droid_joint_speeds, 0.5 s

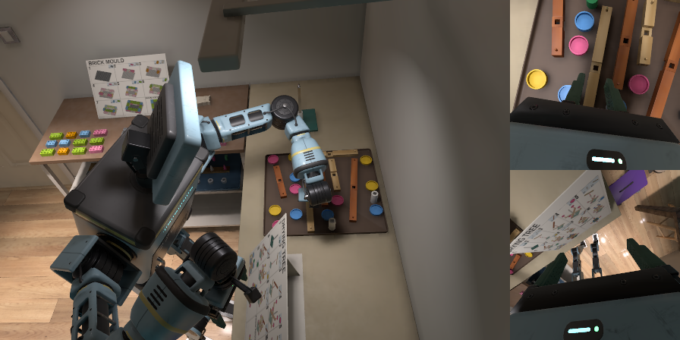R joints 143 42 -87 104 -63 106 -114, 431 -199 403, 0 0 -100, 0 -100 0, 110. L joints 116 47 -115 100 -96 101 163, 433 368 82, -30 48 -82, 92 36 -13, 37. Torso joints 429. Base. Camera 727 -471 1274, -35 56 -75, 91 39 -12

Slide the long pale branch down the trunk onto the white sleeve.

[0.00, 0.00, 0.00, 0.00, 0.00, 0.00, 0.00, 0.00, -0.04, -0.02, -0.01, -0.02, -0.02, -0.03, 0.02, 0.67, 0.000, 0.000, 0.000, 0.000]
